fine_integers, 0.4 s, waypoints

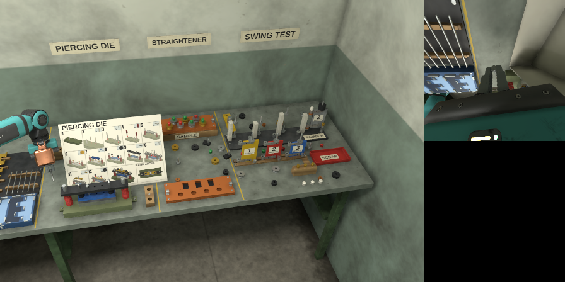R 590 -413 93, -32 -10 -94, 31 -95 -1, 11. Base. Camera -640 -883 1300, 73 -13 -67, -15 -99 3
59010,-41331,9275,30096,4865,-5281,1062,0,0,0

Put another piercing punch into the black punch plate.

51086,-41605,18032,31153,5432,1128,0,5,22,1
